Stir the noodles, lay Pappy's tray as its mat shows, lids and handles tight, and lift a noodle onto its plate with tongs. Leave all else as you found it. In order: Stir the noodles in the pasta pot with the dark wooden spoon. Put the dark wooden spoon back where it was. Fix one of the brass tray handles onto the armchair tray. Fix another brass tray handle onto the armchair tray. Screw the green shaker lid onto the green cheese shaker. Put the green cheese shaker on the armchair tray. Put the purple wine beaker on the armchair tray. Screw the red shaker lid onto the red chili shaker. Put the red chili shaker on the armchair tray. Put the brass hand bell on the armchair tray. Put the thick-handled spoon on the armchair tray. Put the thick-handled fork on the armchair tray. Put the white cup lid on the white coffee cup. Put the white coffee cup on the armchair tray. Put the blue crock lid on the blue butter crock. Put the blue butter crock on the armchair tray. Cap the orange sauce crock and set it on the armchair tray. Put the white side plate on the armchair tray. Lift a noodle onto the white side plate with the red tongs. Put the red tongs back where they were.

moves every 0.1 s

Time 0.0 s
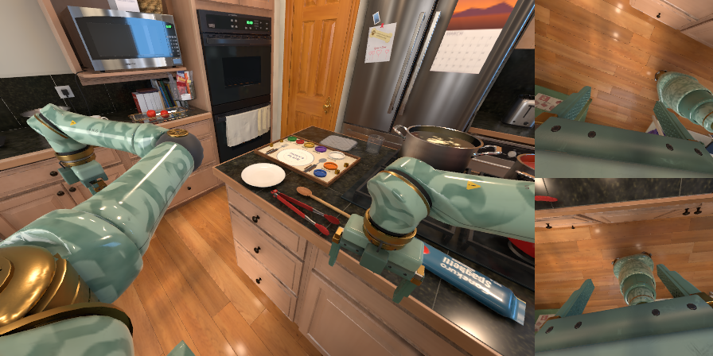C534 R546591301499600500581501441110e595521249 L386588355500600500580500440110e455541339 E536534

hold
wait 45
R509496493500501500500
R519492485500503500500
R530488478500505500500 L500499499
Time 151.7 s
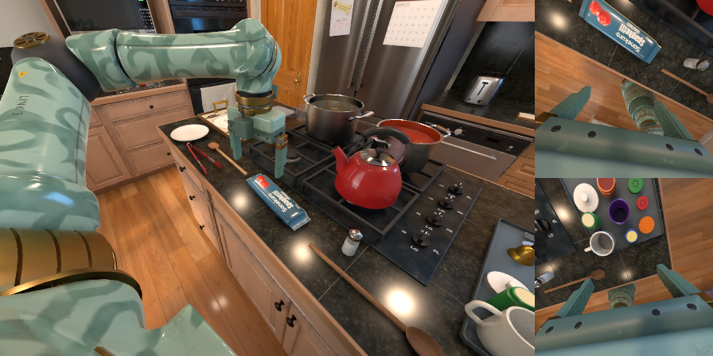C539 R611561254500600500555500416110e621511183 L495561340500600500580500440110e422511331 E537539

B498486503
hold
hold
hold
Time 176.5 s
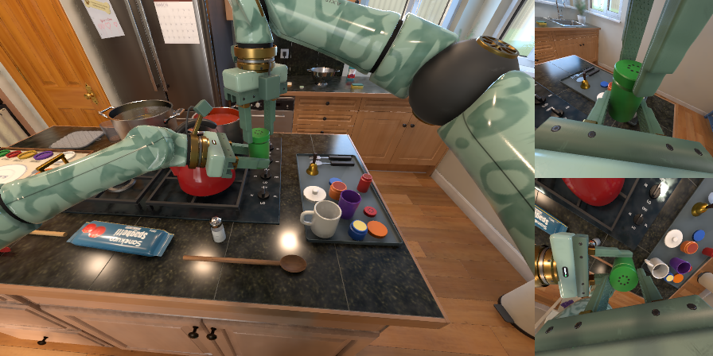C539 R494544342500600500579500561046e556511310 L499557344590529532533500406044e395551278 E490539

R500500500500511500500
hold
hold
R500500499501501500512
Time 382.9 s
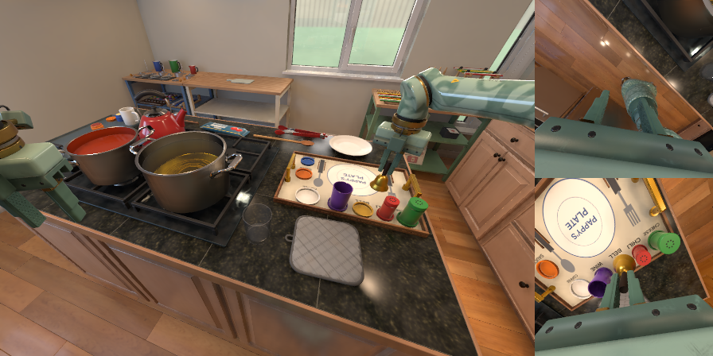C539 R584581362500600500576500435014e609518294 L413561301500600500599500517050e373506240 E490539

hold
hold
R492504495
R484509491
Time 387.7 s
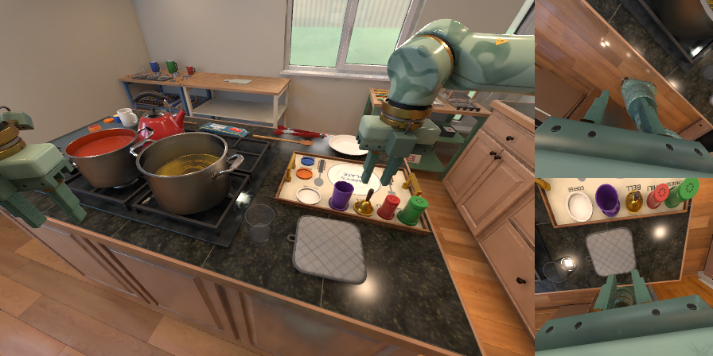C539 R555561326500600500598500482027e614508285 L413561302500600500599500517050e373506240 E490539

B509534482
B510540478
B511546475
B513552472
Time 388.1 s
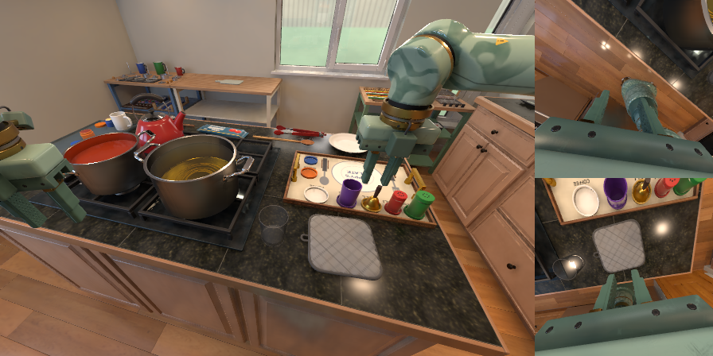C539 R555561326500600500598500482027e615508286 L413561302500600500599500517050e375506239 E490539

B515557469
B517560466
B517563465
B518566464
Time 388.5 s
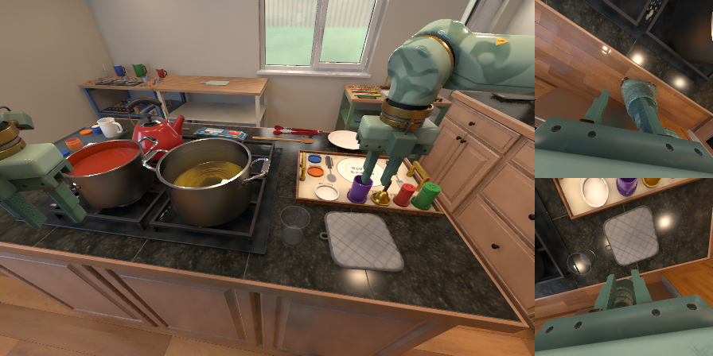C539 R555561326500600500598500482027e616508286 L413561301500600500599500517050e376506239 E490539

B518569462
B519570461
B518569462
B518568463
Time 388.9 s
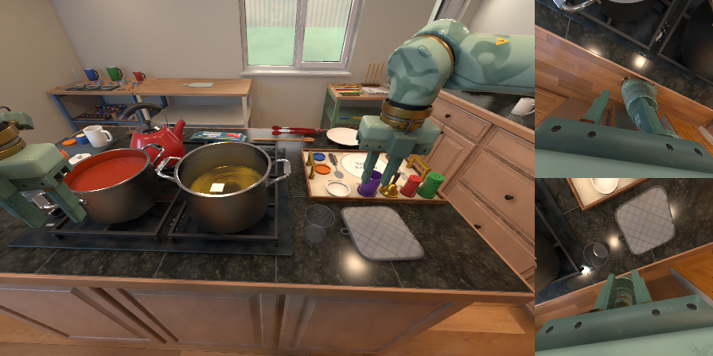C539 R555561326500600500598500482027e617508286 L413562302500600500599500517050e376506239 E490539

B518566464
B517563466
B516560467
B514555470
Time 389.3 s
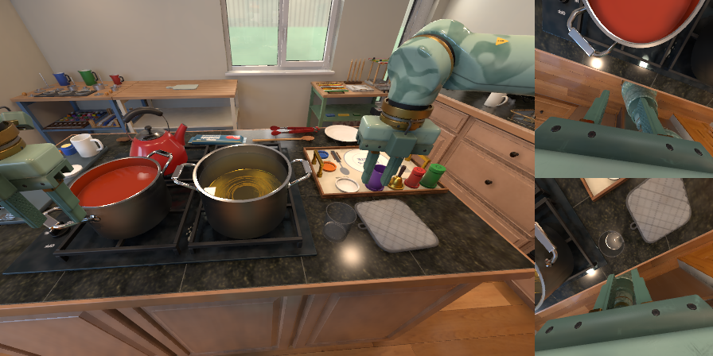C539 R555561326500600500598500482027e616508286 L413562302500600500599500517050e376506239 E490539

B513550472
B512544476
B510537479
B508531483
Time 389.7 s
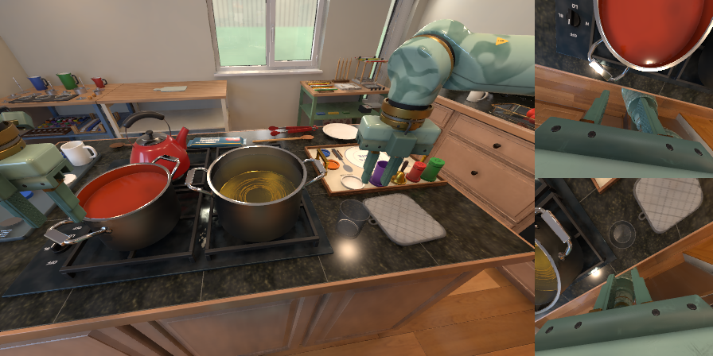C539 R555561326500600500598500482027e615508285 L413562302500600500599500517050e375506239 E490539

B506524487
B504516491
B502508495
B500504498
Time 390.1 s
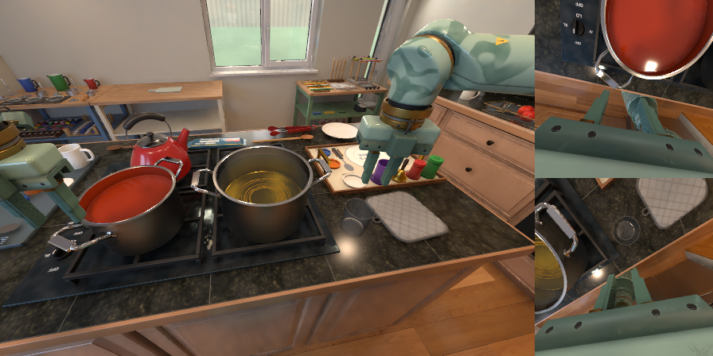C539 R555561326500600500598500482027e614508285 L413562302500600500599500517050e373506241 E490539

B498505498
B497509496
B497514493
B496519490
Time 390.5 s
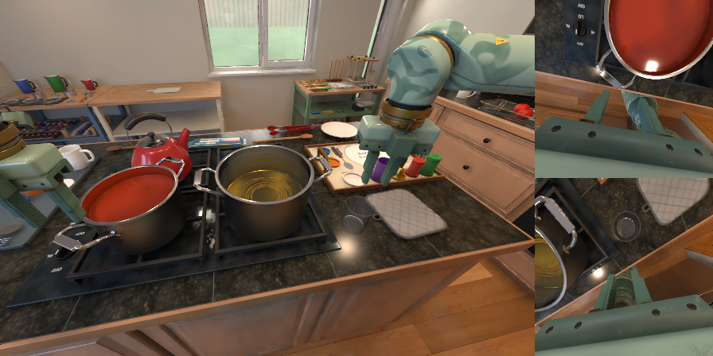C539 R555561326500600500598500482027e614508285 L413561302500600500599500517050e373506240 E490539

B494524488
B493528486
B493533483
B492536481
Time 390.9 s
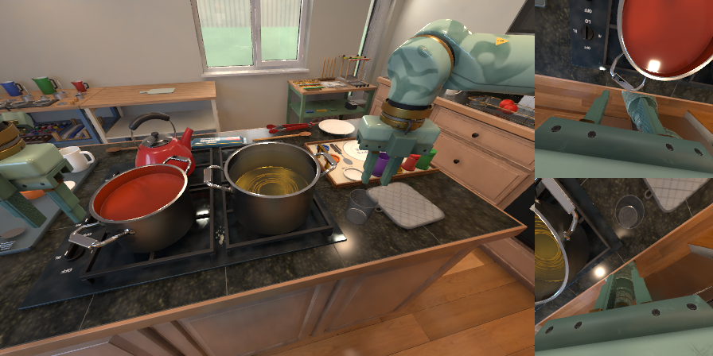C539 R555561326500600500598500482027e615508286 L413561302500600500599500517050e374506241 E490539

R499500500 B491540480
B490543479
B489546477
B489548475
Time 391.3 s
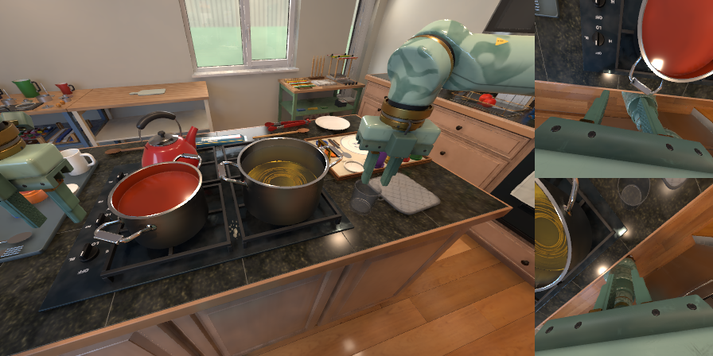C539 R555561326500600500598500482027e615508287 L413561302500600500599500517050e375506241 E490539

B489550474
B489552474
B488553473
B488554473
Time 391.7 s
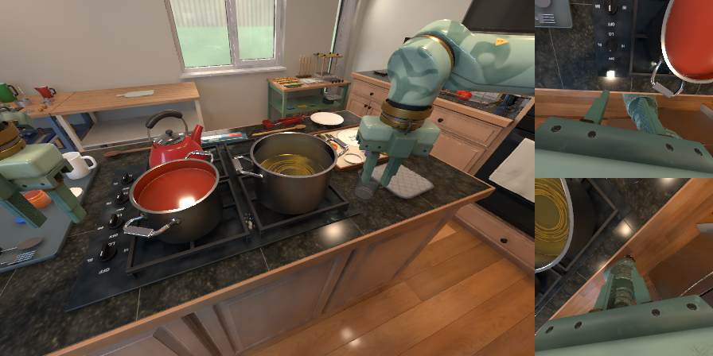C539 R555561326500600500598500482027e616508287 L413561301500600500599500517050e375506240 E490539

B488555472
B488555473
B488554473
B488552473
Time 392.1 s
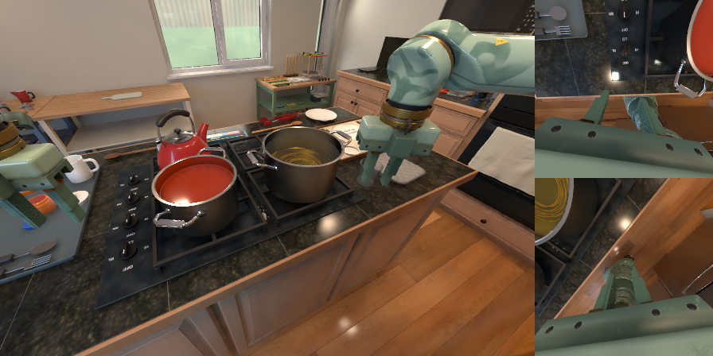C539 R555561326500600500598500482027e616508287 L413562302500600500599500517050e375506240 E490539

B489551474
B489549475
B490546477
B490544478
